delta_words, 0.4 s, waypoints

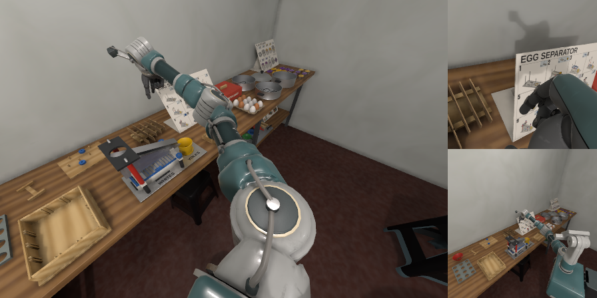R -343 315 681, -26 97 -1, -2 1 100, 28, tips 15 17 124, 15 76 125, 7 44 74, -10 40 66, -21 40 59. Base. Head -65 45. Camera 626, 0 71 70, 100 0 0

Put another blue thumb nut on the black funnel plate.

R left 3 near 2 tipaway 0 open 1t500500500i500500500m500500500r500500500l500500499 B536543500
